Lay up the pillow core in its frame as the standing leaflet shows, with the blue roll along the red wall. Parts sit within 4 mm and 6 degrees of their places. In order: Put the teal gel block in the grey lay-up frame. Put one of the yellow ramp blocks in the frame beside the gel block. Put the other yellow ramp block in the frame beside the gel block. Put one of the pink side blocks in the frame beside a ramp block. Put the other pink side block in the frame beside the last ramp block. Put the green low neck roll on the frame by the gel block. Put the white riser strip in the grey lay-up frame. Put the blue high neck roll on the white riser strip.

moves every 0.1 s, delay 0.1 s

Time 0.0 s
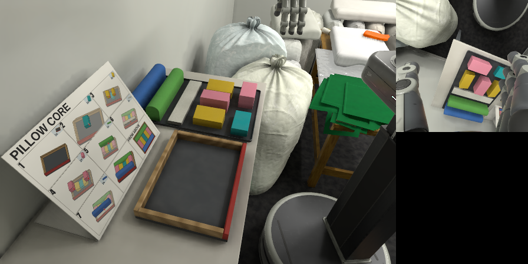C542 R582589512500600500507500400152t500408676i530590678m500590678r470590678e641469450

hold
B505500500
B518500500
B533500500
B543500500
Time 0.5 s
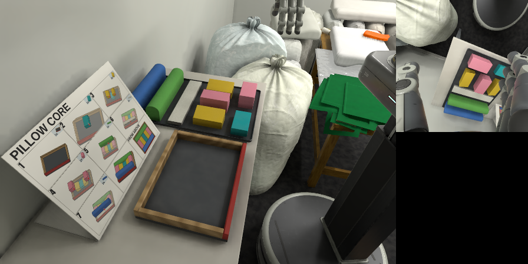C542 R578589511499600500507500400152t500408676i530590678m500590678r470590678e637469450

B547500501
B543500501
B532500500
B517500500
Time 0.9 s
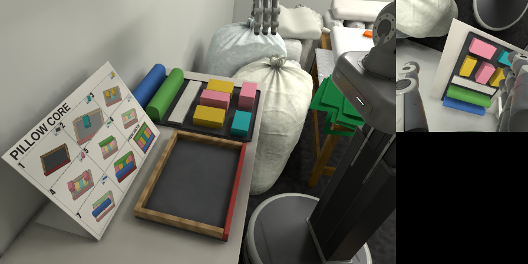C542 R557590510500600500507500400152t500408676i530590678m500590678r470590678e618469449

hold
hold
hold
hold
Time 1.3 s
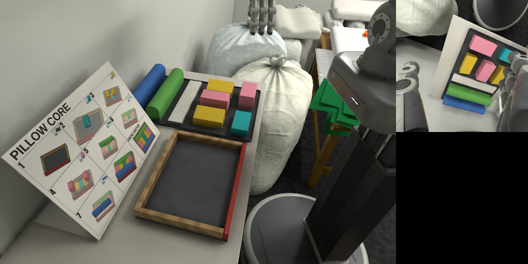C542 R555589510500600500507500400152t500408676i530590678m500590678r470590678e613469449

hold
hold
R499507490t500501500i500499500m500499500r500499500
R495515478500502500500t500502501
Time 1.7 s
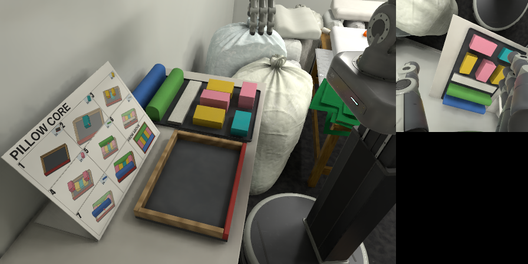C542 R555590509500600500507500400152t500408676i530590678m500590678r470590678e613469449

R492523464500505500500t500510504i500495502m500495502r500495502
R491529454500507500500t500503501i500499500m500499500r500499500
R491534449500508500500t500511504i500495502m500495502r500495502
R490536447500509500500t500518505i500491503m500491503r500491503
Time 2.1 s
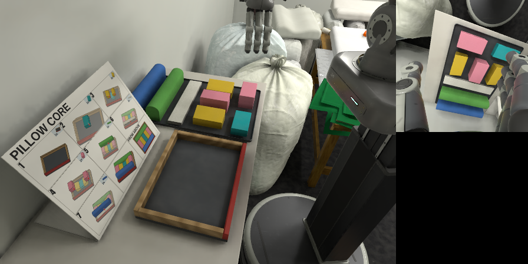C542 R551601492500600500498500400151t500413678i530587679m500587679r470587679e611469446

R490536446500509500500t500498498i500499499m500499499r500499499
R490535447500509501500t500498499i500501499m500501499r500501499
R490535448500509501500t500505500i500497500m500497500r500497500
R491536450499508500500t500496498i500502499m500502499r500502499
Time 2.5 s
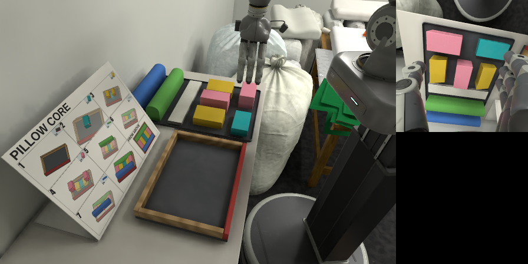C542 R547618468500600501484501401144t500417679i530584679m500584679r470584679e603470445

R491536454499507500500t500494497i500502499m500502499r500502499
R492535458500505501500t500490496i500504498m500504498r500504498
R494531467500503501500e467515501
R496526479e472514503
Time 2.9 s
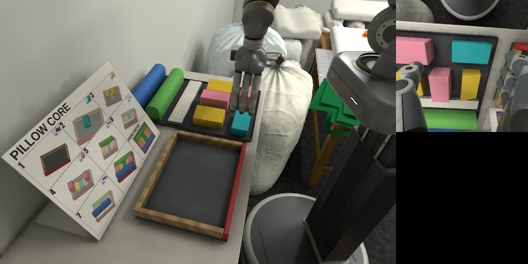C542 R543634448501600501475501403148t500414677i530585679m500585679r470585679e588475445

R499518490e481510501
R500509497e491505500
Re498501500
hold
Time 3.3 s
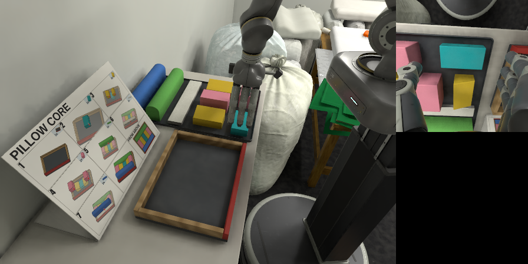C542 R542641444500600500474500403151t500412676i530586678m500586678r470586678e578479445

hold
hold
hold
R500512500t500506500i500494500m500494500r500494500
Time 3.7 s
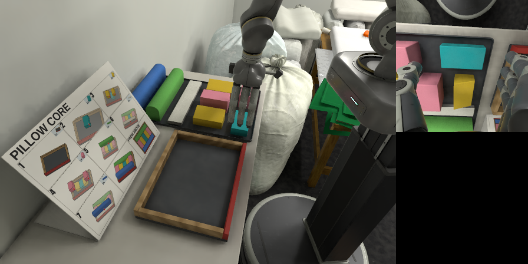C542 R542640444500600500474500403151t500412676i530586678m500586678r470586678e579479445

R500524500t500512500i500488500m500488500r500488500
R499529500499500500500i500488500m500488500r500488500
R499528500t500509500i500489500m500489500r500489500
R500522500t500506500i500489500m500489500r500489500
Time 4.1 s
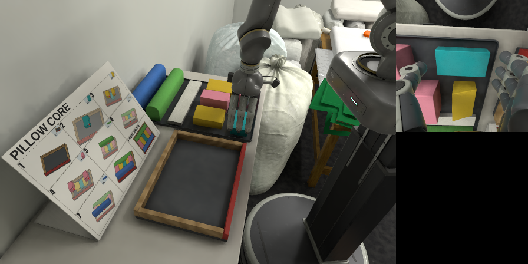C542 R542651444500600499474499403128t500423676i530574678m500574678r470574678e570485446

R500515499t500505500i500488500m500488500r500488500
R500507499t500506499i500489500m500489500r500489500
Rt500507499i500488500m500488500r500488500
Rt500509499i500488500m500488500r500488500
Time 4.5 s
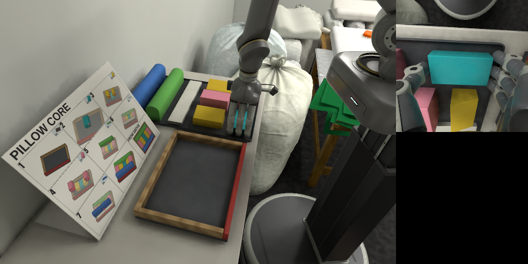C542 R542657444500600499474499403109t500429676i530561678m500561678r470561678e562491445

Rt500498500i500501500m500501500r500501500
Rt500503501i500501500m500501500r500501500
R500498500t500508502i500501500m500501500r500501500
R500489501t500511501i500496500m500496500r500496500
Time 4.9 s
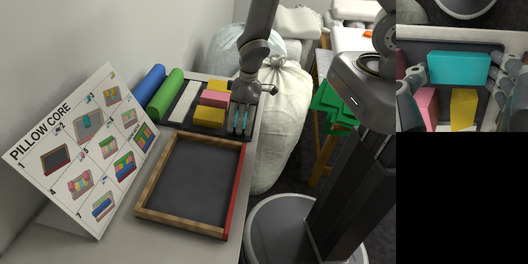C542 R542656444500600499474499403107t500429676i530559678m500559678r470558678e562491445

R500478500t500509501i500495500
R500466499t500512500i500490500m500490500r500490500
R497460495500502500500i500490500m500490500r500490500
R489466483500509500500t500511500i500490500m500490500r500490500
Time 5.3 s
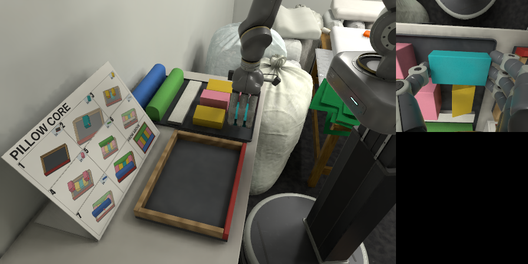C542 R542645444500600500474500404101t500433676i530556678m500556678r470556678e572484446

R480477470500517499500i500492500m500492500r500492500
R472488460500527499500
R469495454499534500500
R469498452499536500500
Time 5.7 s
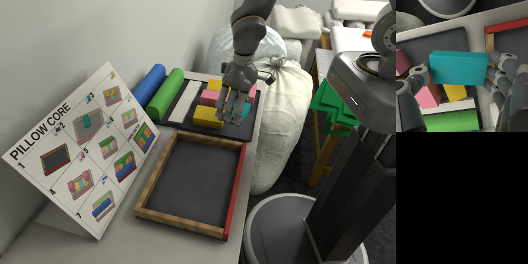C542 R532636429500600500444500417095t500434676i530553678m500553678r470553678e577478437

R469499452499537500500t500513500i500492499m500492499r500492499
R468500451500538500500
R467500450500539500500
R466502448500539500500
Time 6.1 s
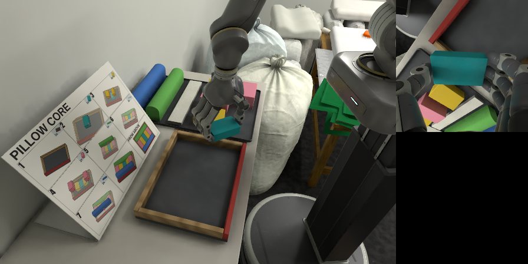C542 R518635407500600500407500463091t500437676i530551678m500551678r470551678e568480421

R466504449500539501500
R470511454500534501500
R474518460499525501500
R482523474499515501500
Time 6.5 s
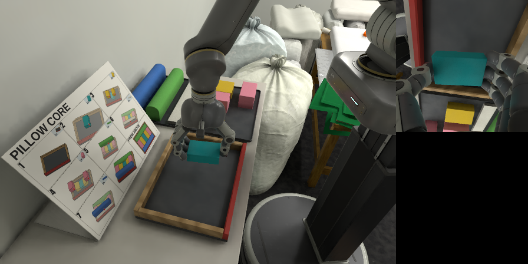C542 R504639385501600500402501518088t500439676i530549678m500549678r470549678e559488403

R492524489t500512500i500492500m500492500r500493500
R498518498
R500508500
R500502501
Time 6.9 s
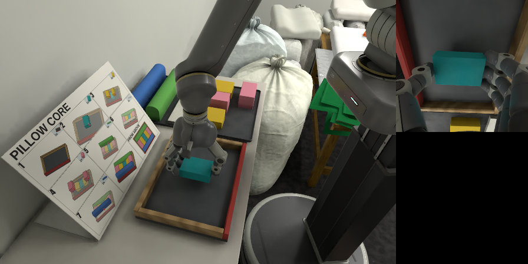C542 R500648380500600500404501526085t500440676i530548678m500547678r470548678e552496396

hold
hold
hold
hold
R500507499
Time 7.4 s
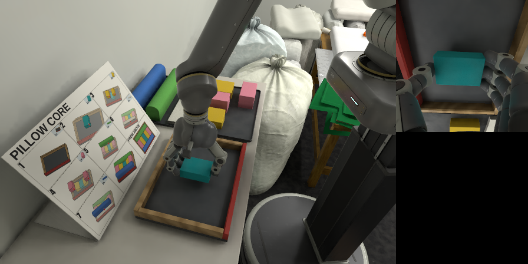C542 R500648380500600500403500526082t500441676i530547678m500546678r470547678e552496397

R501513498501500500500
R500513499
R500510500
R501508501
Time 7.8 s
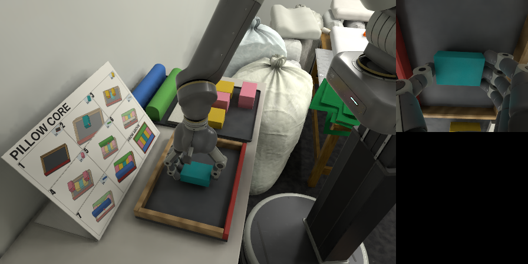C542 R500652380500600500403500526081t500442676i530546678m500546678r470546678e550499395

R500506501t500511500i500493500m500493500r500493500
hold
hold
hold
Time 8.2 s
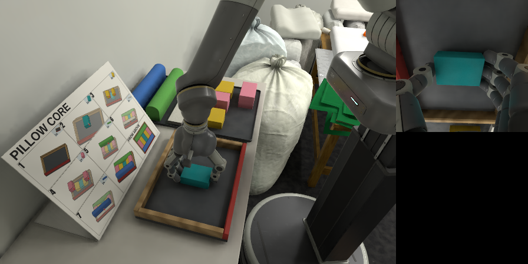C542 R500655380500600500403500526080t500442676i530545678m500545678r470545678e548501395

R501500500t500508500i500496499m500496499r500496499
R501499500t500502500i500499500m500499500r500499500
Rt500499500i500501500m500501500r500501500
Rt500497500i500503500m500503500r500503500
Rt500496500i500504500m500504500r500504500
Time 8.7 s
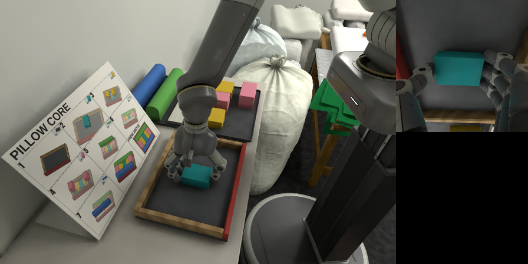C542 R501655380500600500403500526081t500441676i530545678m500545678r470545678e549500395

Rt500496500i500505500m500505500r500505500
Rt500486500i500516500m500517500r500517500
R500498500t500481500i500523500m500524500r500524500
R500489500t500476500i500523500m500523500r500523500
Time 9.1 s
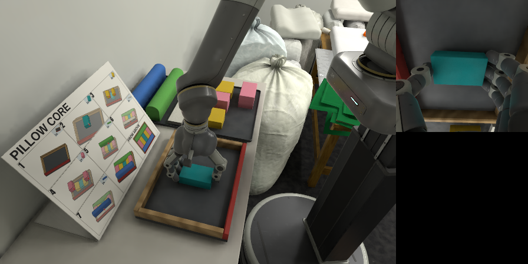C542 R501655380500600500403500526093t500436676i530552679m500552679r470552679e549500395

R500477501t500479500i500526499m500525499r500525499
R501468505t500489500
R502465512i500511499
R505472529
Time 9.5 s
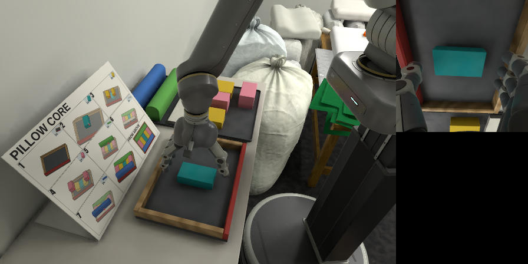C542 R501646381499600500403499526148t500411676i530583678m500583679r470583678e554494396

R508483546t500500499
R511492557
R511498560
R511500560
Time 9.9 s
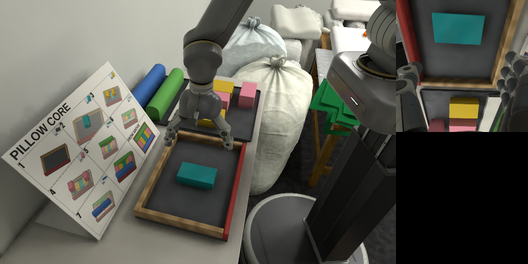C542 R504637399500600500403499526150t500412676i530586678m500586678r470586678e560486408

R512500561
R512500562
R511501561
R510502558
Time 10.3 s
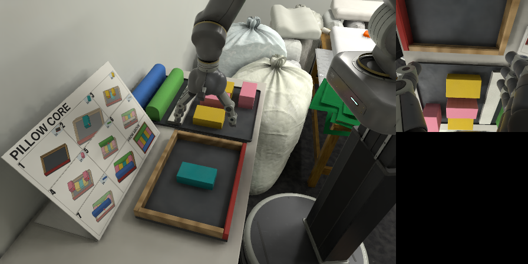C542 R509637427500600500403500526151t500412676i530586678m500586678r470586678e562484423

R510503553
R508506541
R505508527
R502507512
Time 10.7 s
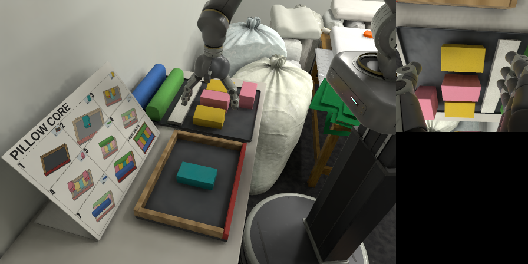C542 R513638450500600500403500526151t500412676i530586678m500586678r470586678e564486436

R500504503
R500501500
R500500500500500500500
hold
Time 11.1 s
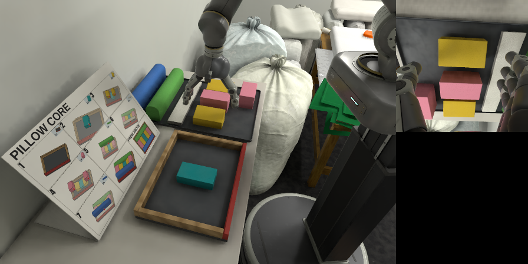C542 R514641453500600500403500526151t500412676i530586678m500586678r470586678e563487438

hold
hold
R500511499t500509500i500491500m500492500r500492500
R500522500t500513500i500488500m500488500r500488500
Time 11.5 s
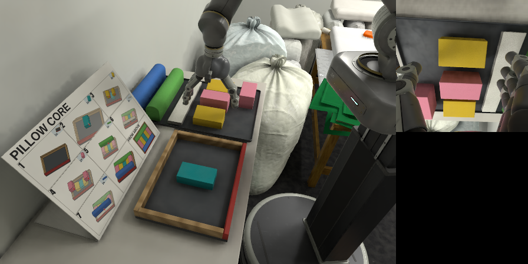C542 R514641453500600500403500526151t500412676i530586678m500586678r470586678e563487438

R499527500i500488500m500488500r500488500
R499526499t500508500i500489500m500489500r500489500
R501521499t500506500i500488500m500489500r500489500
R501515500t500505500i500488500m500488500r500488500
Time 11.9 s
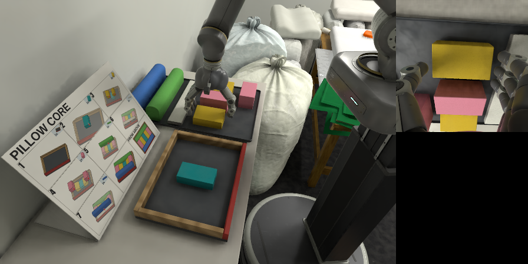C542 R514653453501600500403501526123t500425676i530570678m500571678r470571678e556494440

R500507500t500506500i500488500m500489500r500489500
Rt500508500i500488500m500488500r500488500
Rt500509500i500488500m500488500r500488500
R500500500t500497500i500501500m500501500r500488500
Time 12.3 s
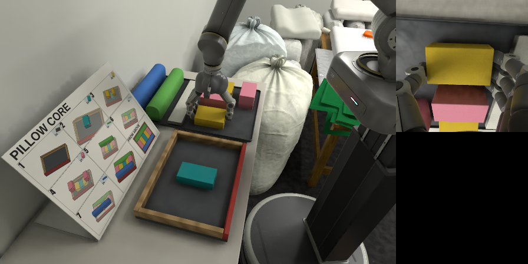C542 R514656453500600500403500526106t500430676i530558678m500559678r470557678e554497441

Rt500502500i500499500m500499500r500501500
R500498500t500507501i500498500m500498500r500502500
R500489500t500513501i500494500m500495500r500502500
R500477499t500512501m500494500r500498500
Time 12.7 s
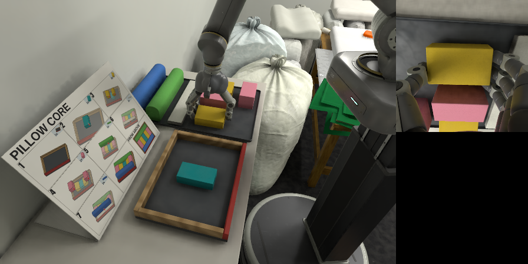C542 R514655453500600500403500526105t500431676i530558678m500559678r470553678e554497440

R500465498t500514501i500489500m500489500r500494500
R500460494t500513500i500488499m500488499
R497466479i500488500m500487500r500495500
R494477462
